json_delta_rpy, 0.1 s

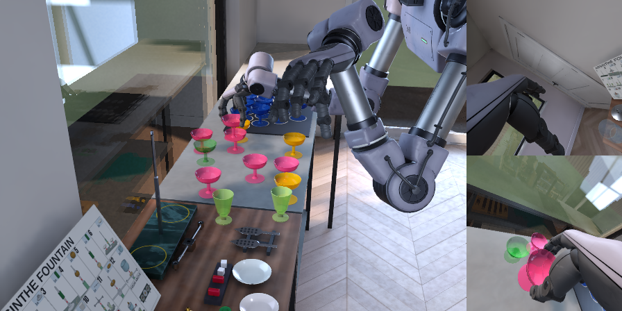R 521 -345 155, 0 0 -100, 71 -71 0, 64, tips 15 9 124, 24 87 125, 5 88 125, -12 42 56, -28 40 52. L 387 465 476, 10 57 -81, -68 -56 -48, 96, tips 15 12 123, 26 -105 124, 5 -106 125, -16 -106 122, -40 -102 103. Base. Camera 470 1165 762, 3 -90 -44, -100 -3 -1

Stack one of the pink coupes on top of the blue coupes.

{"right": {"position": {"x": -4.6, "y": -15.1, "z": 0.5}, "rotation": {"roll": 0.0, "pitch": 0.0, "yaw": -0.3}, "grip": 0.51}}
